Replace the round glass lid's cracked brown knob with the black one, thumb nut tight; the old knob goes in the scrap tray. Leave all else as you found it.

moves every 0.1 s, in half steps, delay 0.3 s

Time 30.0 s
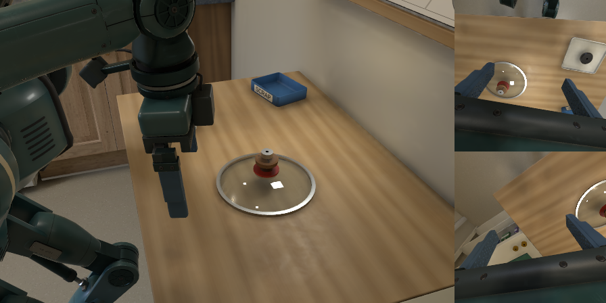C534 R486581353507600506506493600110e422537308 L469575438500600500489500599110e434533503

R502466483522538485500
R501464482526540486500
R501462482531542485500
R498458482535544486500e458530475
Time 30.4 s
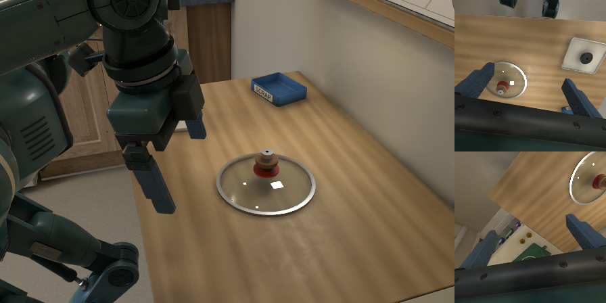C534 R486575350520597515529480594110e415539304 L469575438500600500489500599110e434533503

R499456483538544486500e458532475
R499454483542544487500e462538473
R499458483548544490500e469546472
R499460483556546495500e475556471
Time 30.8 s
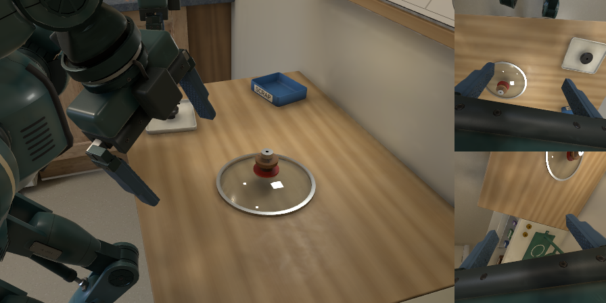C534 R487567346536589528552456573110e407545298 L469575438499600500489500599110e434533503

R505466486562544500500e483562471
R515478487571544508500e495570470
R525494493577542517500e509572473
R537514501582536526500
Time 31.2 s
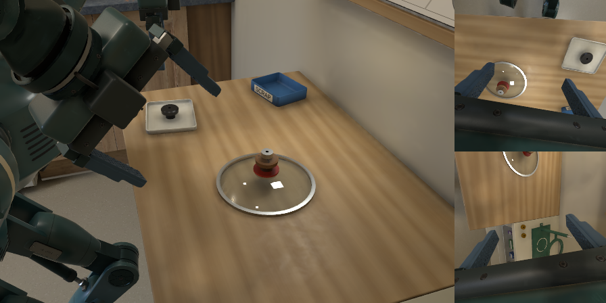C534 R487558343553573544566433533110e400555292 L469575438500600500489500599110e434533503

R546530512584530536500e537580480
R555546526584526548500e546580485
R560556541582522556500e559578492
R562560560580516563500e569580501
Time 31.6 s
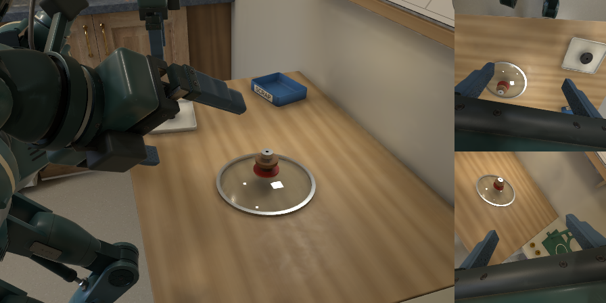C534 R493558342559551563578442475110e401570286 L469574438500600500489500599110e434533503

R558556576578512566500e575574510 Le499498499
R553548587572506569500e579566518
R548534599568500571500e588562529
R544520603561496573500
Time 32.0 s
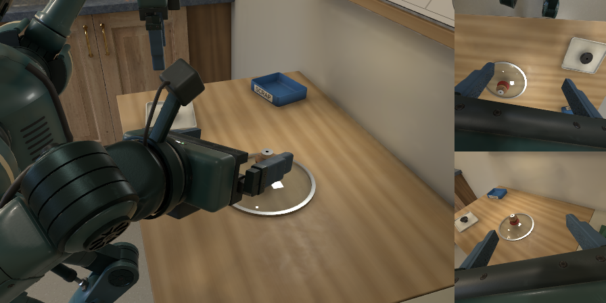C534 R505569352551533580584503446110e414587285 L469574438500600500489500599110e434533503

R538508609557490574500
R530492612550486573500
R523482614543482572500e595534568
R516478615534480572500e592526577
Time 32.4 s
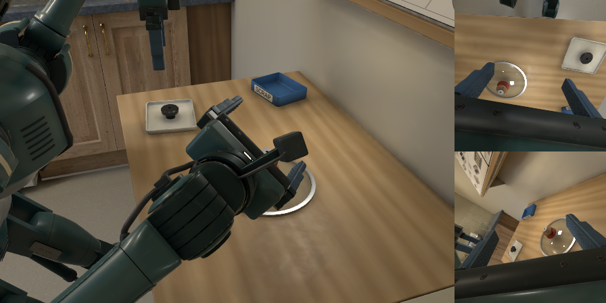C534 R514576373537516591565566462110e432600291 L469574438500600500489500599110e434532503

R509484620526476573500e587516583
R498490623514476573500e580504587
R488506625500476574500e571490585
R481522618484478570500e561478581
